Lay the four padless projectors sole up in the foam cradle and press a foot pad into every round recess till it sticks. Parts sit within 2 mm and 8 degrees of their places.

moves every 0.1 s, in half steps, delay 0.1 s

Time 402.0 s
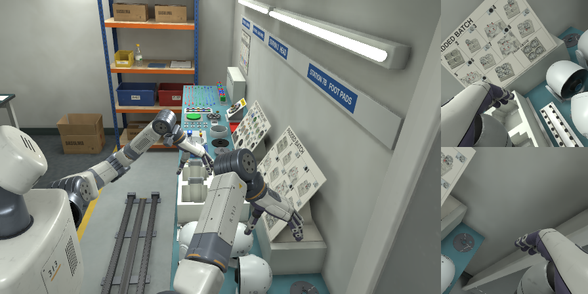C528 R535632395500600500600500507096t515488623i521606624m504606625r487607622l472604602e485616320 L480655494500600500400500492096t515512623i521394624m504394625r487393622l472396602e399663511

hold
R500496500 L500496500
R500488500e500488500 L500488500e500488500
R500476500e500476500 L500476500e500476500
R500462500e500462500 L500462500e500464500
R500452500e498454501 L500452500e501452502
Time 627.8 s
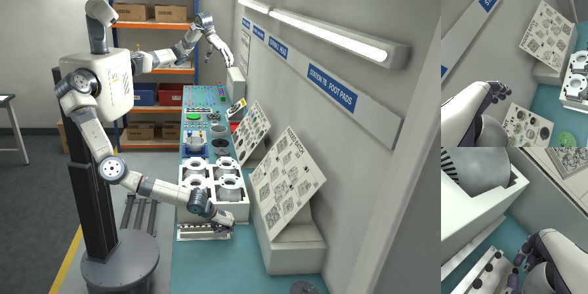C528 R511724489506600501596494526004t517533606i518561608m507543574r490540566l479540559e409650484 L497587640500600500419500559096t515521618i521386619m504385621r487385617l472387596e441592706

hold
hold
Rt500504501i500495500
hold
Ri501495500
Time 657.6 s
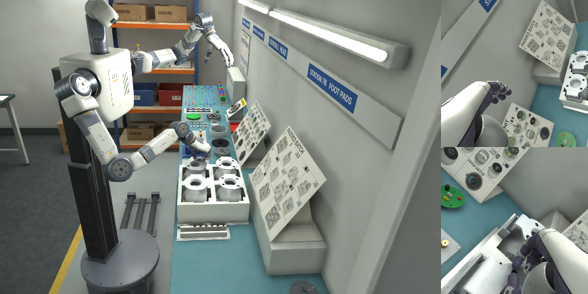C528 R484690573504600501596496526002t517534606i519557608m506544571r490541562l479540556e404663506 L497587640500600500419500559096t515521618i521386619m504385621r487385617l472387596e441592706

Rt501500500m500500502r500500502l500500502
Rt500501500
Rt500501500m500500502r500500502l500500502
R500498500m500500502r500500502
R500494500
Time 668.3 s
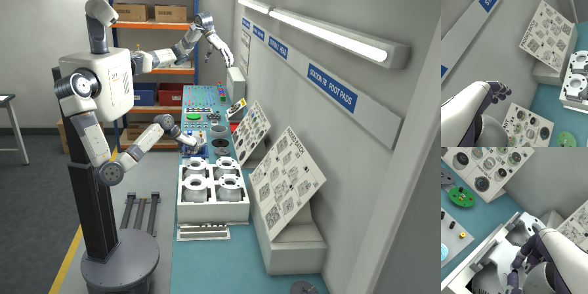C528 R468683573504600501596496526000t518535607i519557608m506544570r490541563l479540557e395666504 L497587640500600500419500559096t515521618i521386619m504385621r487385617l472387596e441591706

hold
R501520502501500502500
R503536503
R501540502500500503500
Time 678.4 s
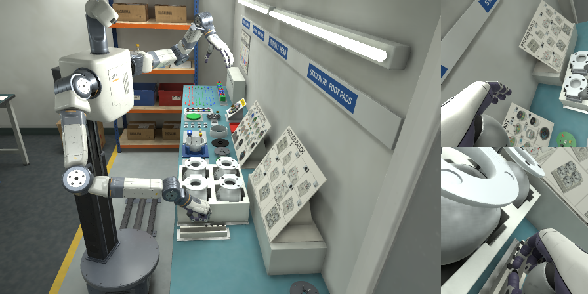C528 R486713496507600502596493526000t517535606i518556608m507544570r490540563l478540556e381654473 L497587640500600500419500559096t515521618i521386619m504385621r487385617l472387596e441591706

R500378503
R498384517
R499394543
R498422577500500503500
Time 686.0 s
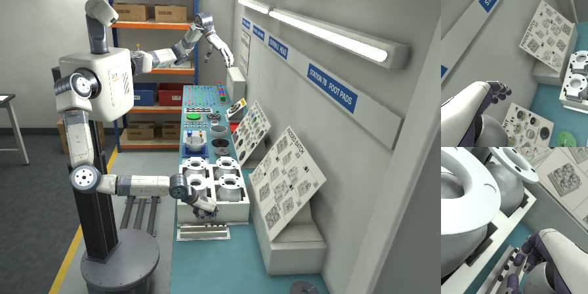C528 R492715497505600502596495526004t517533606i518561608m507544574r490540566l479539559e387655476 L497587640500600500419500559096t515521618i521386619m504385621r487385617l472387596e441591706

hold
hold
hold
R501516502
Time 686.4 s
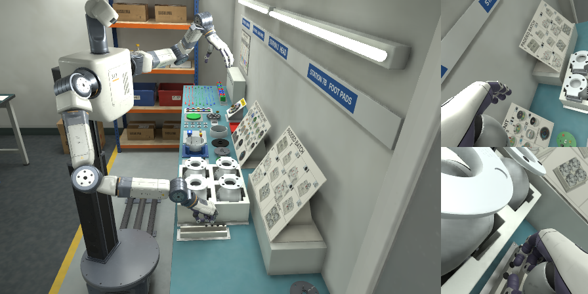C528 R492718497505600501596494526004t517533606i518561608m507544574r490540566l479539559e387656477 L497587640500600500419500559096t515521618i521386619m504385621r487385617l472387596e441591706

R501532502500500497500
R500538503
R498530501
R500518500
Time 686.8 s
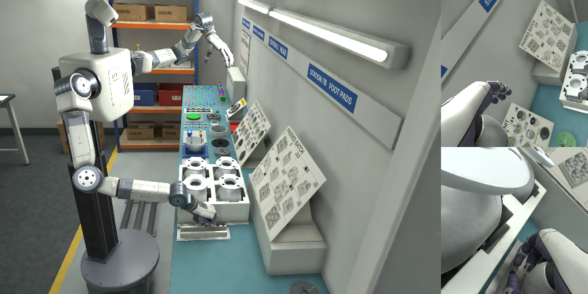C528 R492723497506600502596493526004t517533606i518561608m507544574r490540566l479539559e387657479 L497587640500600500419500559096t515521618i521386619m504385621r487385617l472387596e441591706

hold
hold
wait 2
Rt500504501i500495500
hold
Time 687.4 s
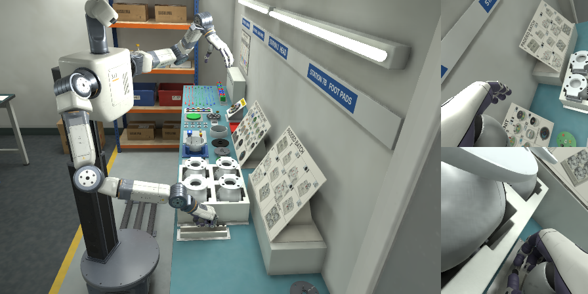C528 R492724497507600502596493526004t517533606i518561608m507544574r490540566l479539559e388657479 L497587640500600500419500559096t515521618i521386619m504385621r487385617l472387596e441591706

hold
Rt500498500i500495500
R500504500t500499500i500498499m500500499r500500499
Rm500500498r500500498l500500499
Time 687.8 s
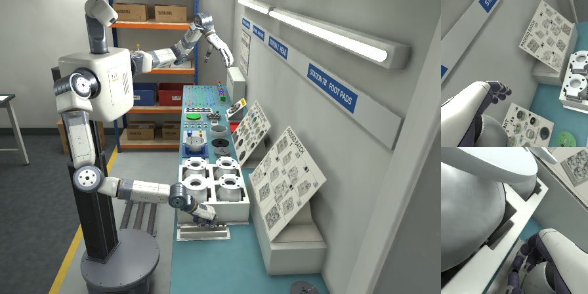C528 R492724497507600501596493526000t517536606i518557608m507544574r490540566l479539559e388657479 L497587640500600500419500559096t515521618i521386619m504385621r487385617l472387596e441591706

Rm500500497r500500497l500500498
Rt500501500i500498499
hold
hold
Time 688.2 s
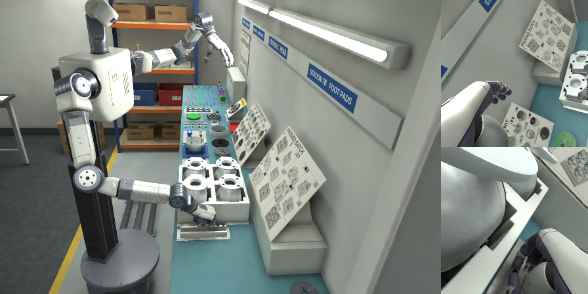C528 R492724497507600502596493526000t517535606i518557608m507544571r490540564l479539557e388657479 L497587640500600500419500559096t515521618i521386619m504385621r487385617l472387596e441591706

hold
hold
hold
R500500500
hold
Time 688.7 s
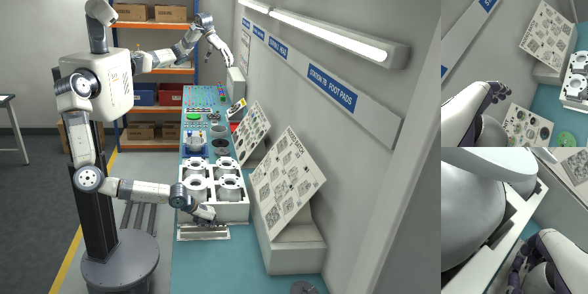C528 R492724497507600502596493526000t517535606i518557608m507544571r490540563l479539557e388657479 L497587640500600500419500559096t515521618i521386619m504385621r487385617l472387596e441591706

hold
R500498500
hold
R500496500
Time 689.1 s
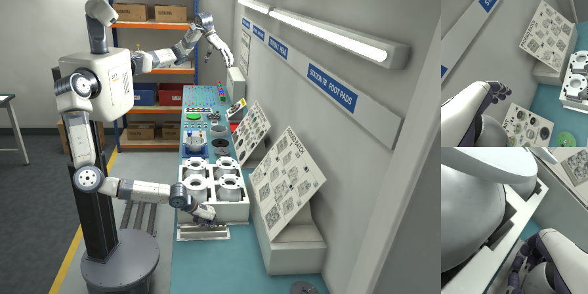C528 R492724497506600502596493526000t517534606i519556608m507543571r490540563l479539557e388657479 L497587640500600500419500559096t515521618i521386619m504385621r487385617l472387596e441591706

R500496500
R500494500
R500492500
R500478500
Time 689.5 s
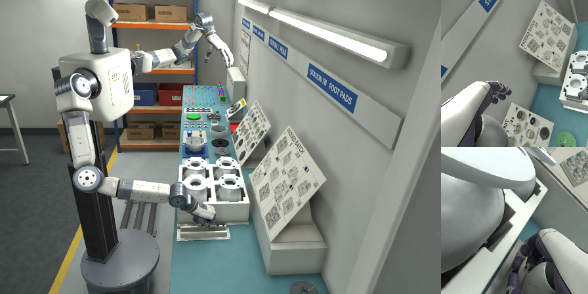C528 R492723497507600502596493526000t517534606i519556608m507543571r490540563l479539557e388657479 L497587640500600500419500559096t515521618i521386619m504385621r487385617l472387596e441591706

R500458500
R502428499
R500402497
R500384500
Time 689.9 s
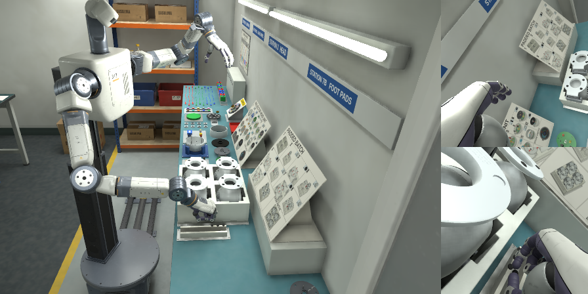C528 R492713497507600501596493526000t517534606i519556608m507543571r490540563l479539557e386656477 L497587640500600500419500559096t515521618i521386619m504385621r487385617l472387596e441591706

R498378501
R489384515501500502500
R471396534
R450424559
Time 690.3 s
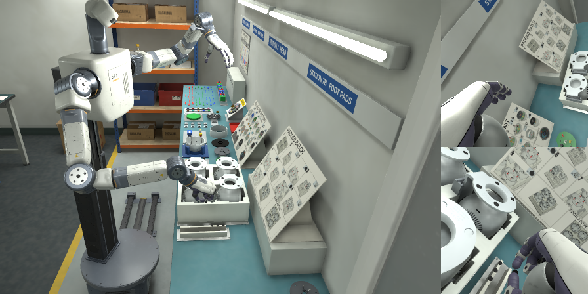C528 R491691499507600502596493526000t517534606i519556608m507543571r490540563l479539557e386651471 L497587640500600500419500559096t515521618i521386619m504385621r487385617l472387596e441591706

R433456579500500503500
R423484589
R423498592
R440512572
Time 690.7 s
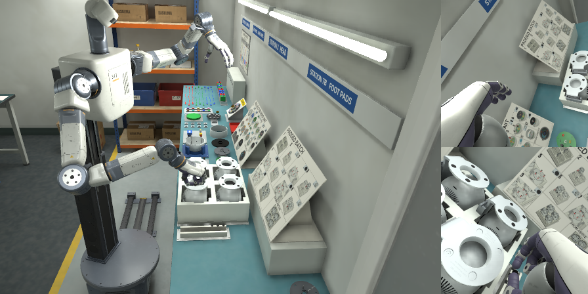C528 R478683513506600501596494526000t517534606i519556608m507543571r490540563l479539557e381651470 L497587640500600500419500559096t515521618i521386619m504385621r487385617l472387596e441591706

R463530543
R484534518
R497522505
hold
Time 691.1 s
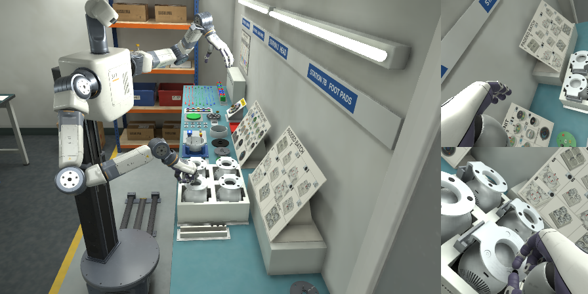C528 R471687521506600501596494526000t517534606i519556608m507543571r490540563l479539557e375655473 L497587640500600500419500559096t515521618i521386619m504385621r487385617l472387596e441591706

R500502500
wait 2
R500504500
R500508500498500501500
R498512501
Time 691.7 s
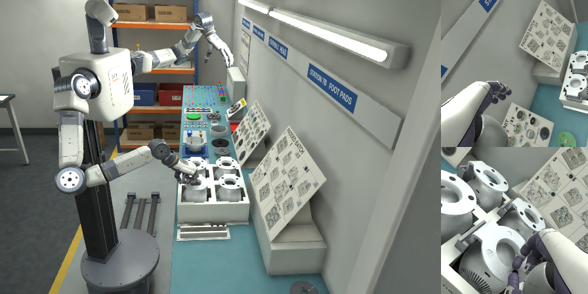C528 R471688522505600502596494526000t517534606i519556608m507543571r490540563l479539557e375655473 L497587640500600500419500559096t515521618i521386619m504385621r487385617l472387596e441591706

R500510503
Rt501502499i500499499m500500499r500501499l500500499
R500502500
hold
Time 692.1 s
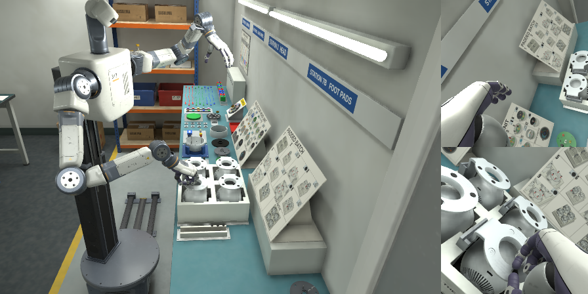C528 R471690522505600501596495526000t517534606i519556608m507543571r490540563l479539557e375656474 L497587640500600500419500559096t515521618i521386619m504385621r487385617l472387596e441591706

hold
Rt500501500i500499500
Rt499500500i500499500
Rt500498500i500502500
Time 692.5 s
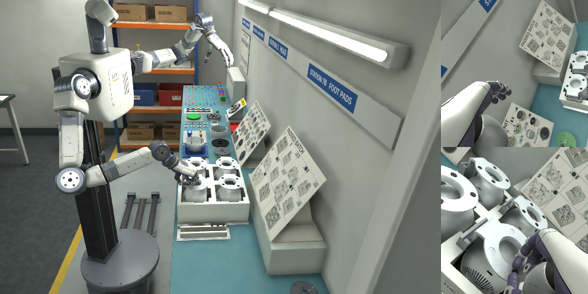C528 R471690522505600501596495526000t518534606i519556608m507543570r490541562l478539556e375656474 L497587640500600500419500559096t515521618i521386619m504385621r487385617l472387596e441591706

Rt500497500i500503500
Ri499505500m500500501r500500501l500500501
Rt500500501m500500502r500500502l500500502
Rt500501500
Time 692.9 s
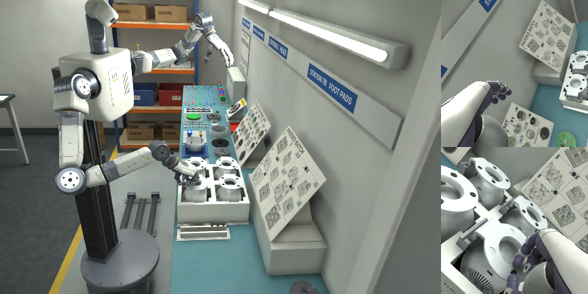C528 R471690522505600501596495526004t517532606i518559608m507543570r490541562l478539556e375656474 L497587640500600500419500559096t515521618i521386619m504385621r487385617l472387596e441591706

Rm499500502r500500502l500500502
R500498500m499500502
R500494500r500499501l501500501
R496488498500500503500r500499501
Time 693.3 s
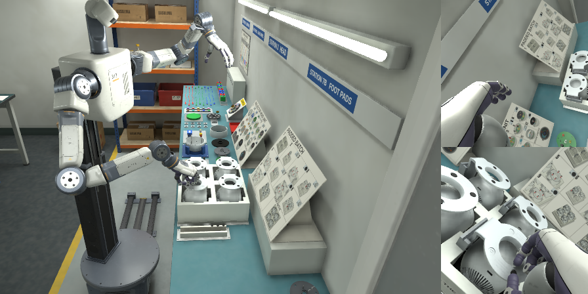C528 R471690522505600501596495526004t517533606i518561608m506543573r490541565l478539559e375656474 L497587640500600500419500559096t515521618i521386619m504385621r487385617l472387596e441591706

R488484495498500510500m500500501
R484484493497500515500
R484488493497500515500
R488492495499500511500
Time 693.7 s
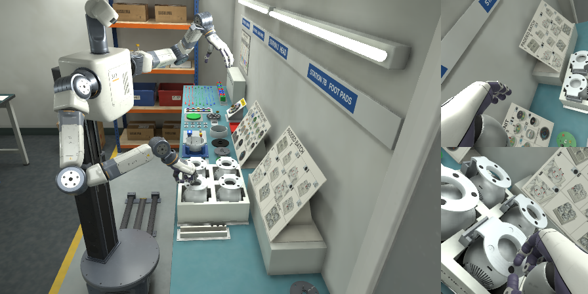C528 R469687521498600500597502526004t517533606i518561608m506543574r490540566l479539559e376654472 L497587640500600500419500559096t515521618i521386619m504385621r487385617l472387596e441591706

hold
hold
hold
R502514499498500501500
R502526499
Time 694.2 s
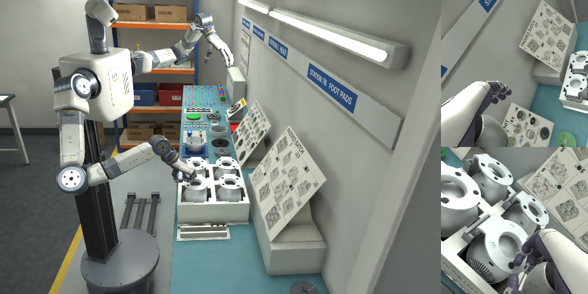C528 R468686520495600499596505526004t517533606i518562608m506543574r490540566l479539559e378654472 L497587640500600500419500559096t515521618i521386619m504385621r487385617l472387596e441591706

R500528500497500500500
R500520500
hold
R500506500
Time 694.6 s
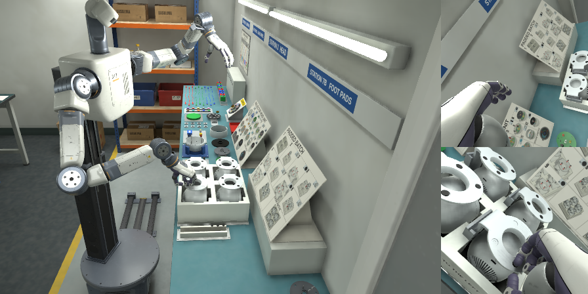C528 R468690520495600498596505526004t517533606i518561607m506543574r490540566l479539559e377654472 L497587640500600500419500559096t515521618i521386619m504385621r487385617l472387596e441591706

Ri500501501
hold
hold
R502478499i499502502
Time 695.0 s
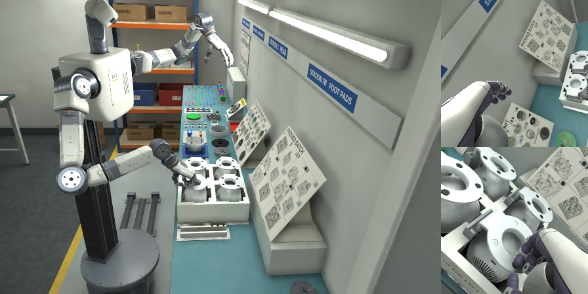C528 R468691520495600498596505526003t517533606i518560607m506543574r490540566l479539559e377655473 L497587640500600500419500559096t515521618i521386619m504385621r487385617l472387596e441591706

R511456494i499503502
R541454471502500496500
R571472447502500493500i500500499
R592488429504500492500
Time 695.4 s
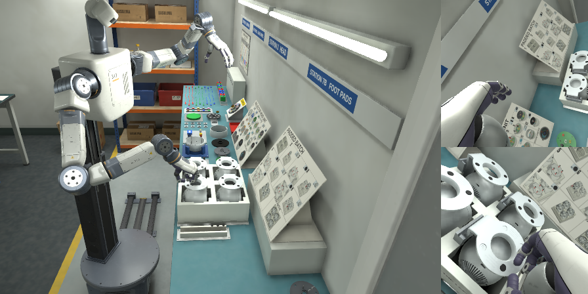C528 R472684517496600498596504526005t517533606i518562608m506543574r490540566l479539559e380653471 L497587640500600500419500559096t515521618i521386619m504385621r487385617l472387596e441591706

R598496424504500489500
R597514426504500489500
R589532432504500489500
R566566451
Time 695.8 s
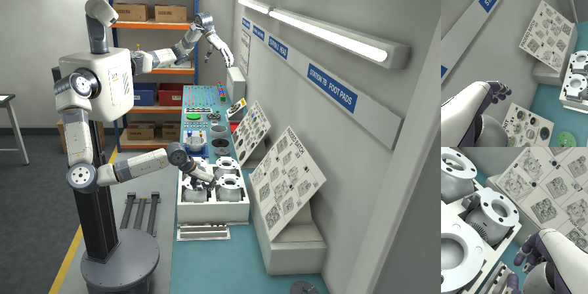C528 R491685503502600501596497526004t517533606i518562607m506543574r490540566l479539559e388650471 L497587640500600500419500559096t515521618i521386619m504385621r487385617l472387596e441591706

R541598469501500494500
R517620489
R505624496
R498612501
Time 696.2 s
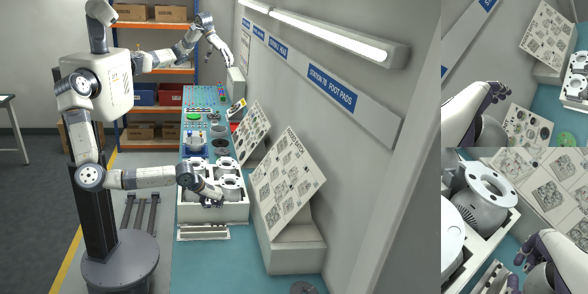C528 R499703497505600502596495526004t517533606i518562607m506543574r490540566l479539559e392652475 L497587640500600500419500559096t515521618i521386619m504385621r487385617l472387596e441591706

R497588503
R498552501
hold
hold
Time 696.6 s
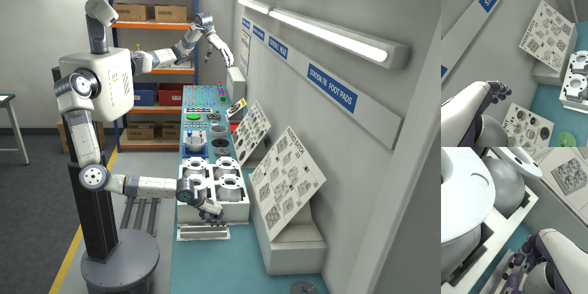C528 R498717497505600502596494526004t517533606i518562607m506543574r490540566l479539559e393656480 L497587640500600500419500559096t515521618i521386619m504385621r487385617l472387596e441591706

hold
R497518503
R497534503
R498540504
R501530502499500498500
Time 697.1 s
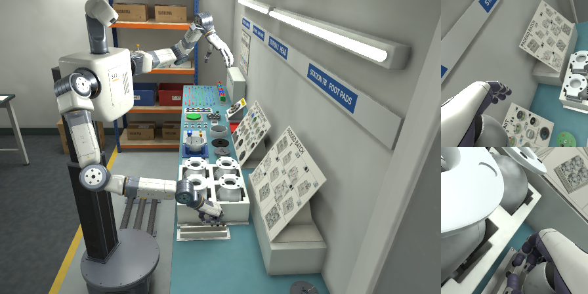C528 R498720498505600502596494526004t517533606i518562607m506543574r490540566l479539559e393656481 L497587640500600500419500559096t515521618i521386619m504385621r487385617l472387596e441591706

R500518500
hold
hold
Rt500499501
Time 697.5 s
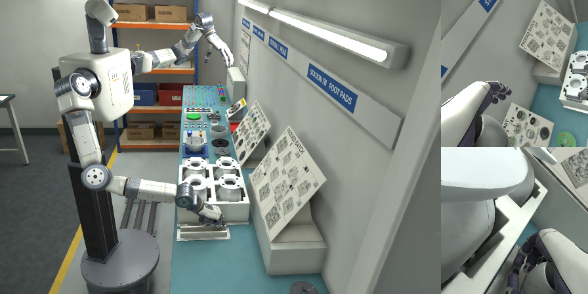C528 R498724498506600501596494526004t517534605i518562607m506543574r490540566l479539559e394657483 L497587640500600500419500559096t515521618i521386619m504385621r487385617l472387596e441591706

hold
R502500499t500498502
R500494497
hold
R500502497
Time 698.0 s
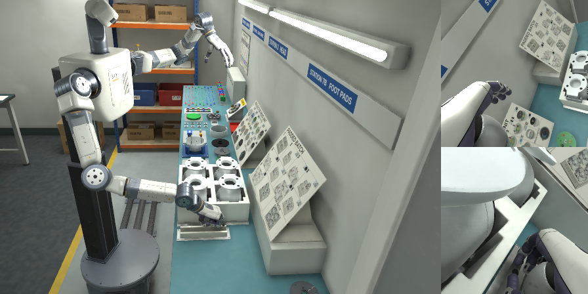C528 R498724498506600501596494526004t517533606i518562607m506543574r490540566l479539559e394657483 L497587640500600500419500559096t515521618i521386619m504385621r487385617l472387596e441591706

R502508499
Rt500501499
hold
hold
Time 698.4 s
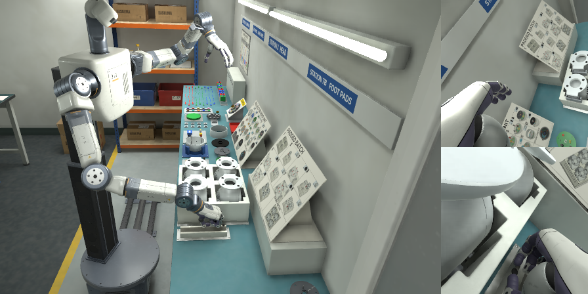C528 R498724497506600501596494526005t517532606i518562607m506543574r490540566l479539559e394657483 L497587640500600500419500559096t515521618i521386619m504385621r487385617l472387596e441591706

hold
Rt500504501i500496501
hold
Ri500495500
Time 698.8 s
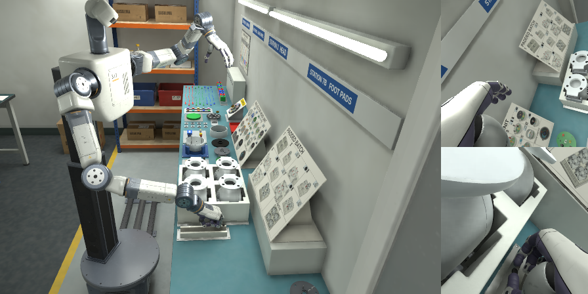C528 R498724497506600501596494526002t517535606i518560608m506543574r490540566l479539559e394657483 L497587640500600500419500559096t515521618i521386619m504385621r487385617l472387596e441591706

Rt500500501i501494500
Rt500497500i500499499
Rt500498499i500498498m500500499r500500499l500500499
Ri500499498m500500498r500501498
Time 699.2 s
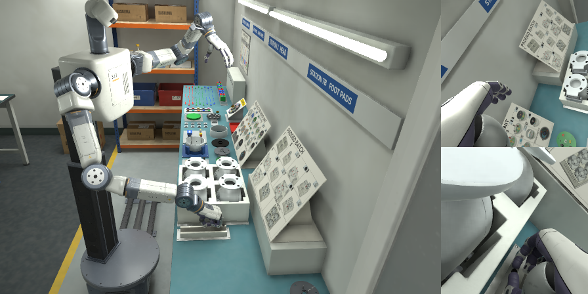C528 R499724497506600501596494526000t517535606i518557608m506543574r490540566l479539559e394657483 L497587640500600500419500559096t515521618i521386619m504385621r487385617l472387596e441591706

Rt500501500i500497499m500500497l500500498
Rr500501498
Rm500500498
Rl500500499
hold
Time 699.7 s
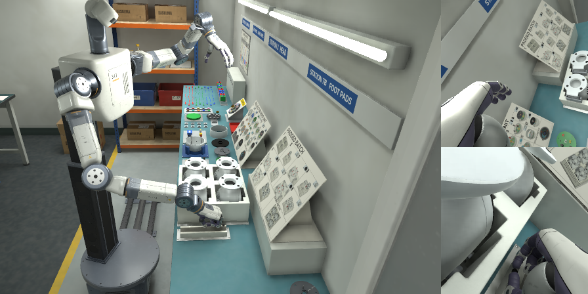C528 R499724497506600501596494526000t517535605i518557608m506543571r490541563l479539557e394657483 L497587640500600500419500559096t515521618i521386619m504385621r487385617l472387596e441591706

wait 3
R498500501
hold
Rr500500499
R500498500
R499496498
R500494500
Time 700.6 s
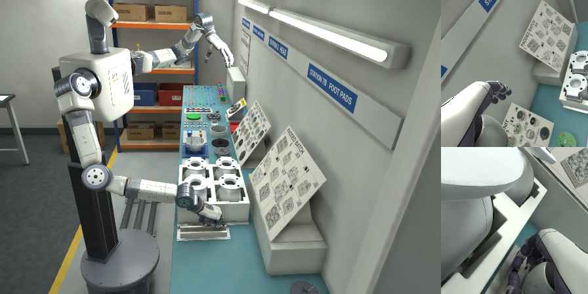C528 R498724497506600501596494526000t517535606i518557608m506543570r490541562l479539557e394657483 L497587640500600500419500559096t515521618i521386619m504385621r487385617l472387596e441591706

R500492500
R500488500
R500470500
R500446500
